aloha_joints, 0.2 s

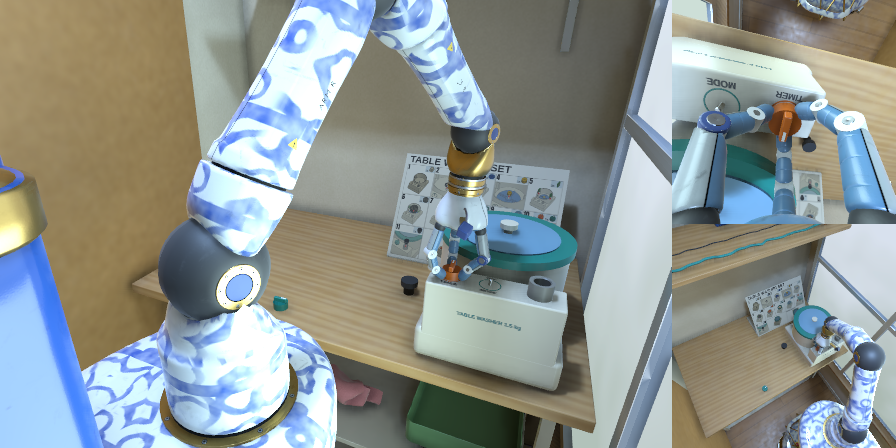R joints 26 28 2 105 1 48 -98, 465 -177 185, -1 3 -100, 29 96 3, 25, tips 0 -20 145, 19 10 145, -17 10 145. Torso joints 589. Base. Camera -246 -285 569, 83 40 -39, 43 -90 0
[0.448, 0.483, 0.029, 1.841, 0.012, 0.842, -1.708, 0.18, 0.000, -0.020, 0.145, 0.019, 0.010, 0.145, -0.017, 0.010, 0.145, 0.589, 0.000, 0.000, 0.000]

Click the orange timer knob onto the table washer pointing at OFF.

[0.453, 0.522, 0.032, 1.839, 0.016, 0.815, -1.714, 0.24, 0.000, 0.017, 0.119, -0.025, -0.015, 0.101, 0.026, -0.014, 0.103, 0.588, 0.000, 0.000, 0.000]
